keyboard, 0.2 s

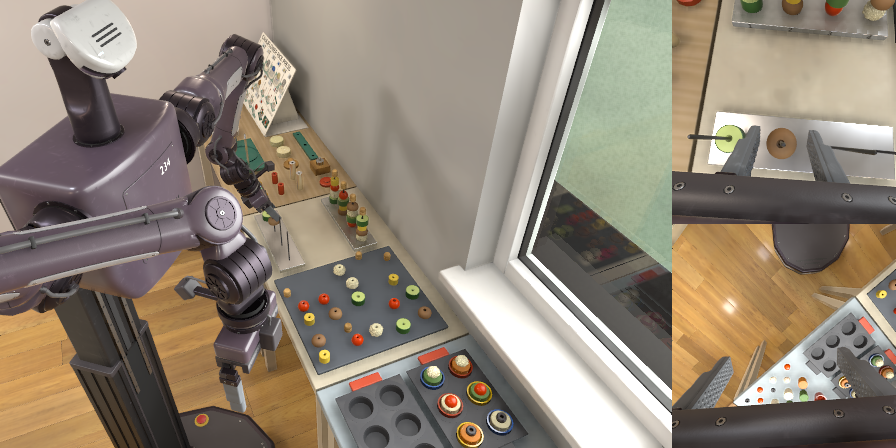R -123 688 477, 0 100 0, 27 0 96, 110. L -196 1069 1318, 46 87 20, 39 0 -92, 49. Base. Camera 1166, 0 65 76, 100 0 0

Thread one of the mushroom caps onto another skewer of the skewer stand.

L> x36
